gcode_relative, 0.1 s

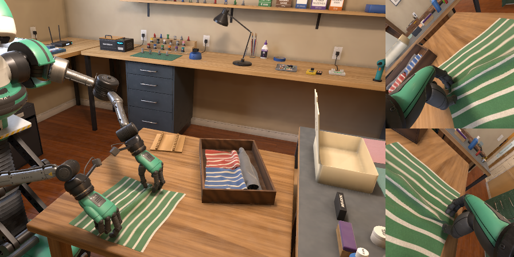R 647 -95 755, 0 0 -100, 100 6 0, 26, tips 14 25 125, 23 66 125, 6 66 125, -10 40 66, -22 39 60. L 645 152 755, 0 -1 -100, -100 -1 0, 26, tips 15 -26 124, 24 -66 125, 7 -67 125, -10 -41 66, -21 -39 59. Base. Camera 1147 -629 1425, -36 83 -42, 91 42 4

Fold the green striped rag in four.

T1 G91 G1 X0.0 Y0.0 Z0.0 A0.0 B0.0 C0.0 S12.1
T1 M100 (thumb) 0.0 1.5 0.1
T1 M100 (middle) 0.0 -1.2 0.0
T1 M100 (ring) 0.0 0.0 -1.0
T1 M100 (little) 0.0 0.0 -1.0
T2 G91 G1 X0.0 Y0.0 Z0.0 A0.0 B0.0 C0.0 S12.0
T2 M100 (thumb) 0.0 -1.9 -0.5
T2 M100 (index) -0.5 1.2 0.0
T2 M100 (middle) 0.1 1.3 0.0
T2 M100 (ring) 0.0 0.0 -1.0
T2 M100 (little) 0.5 0.0 -1.1
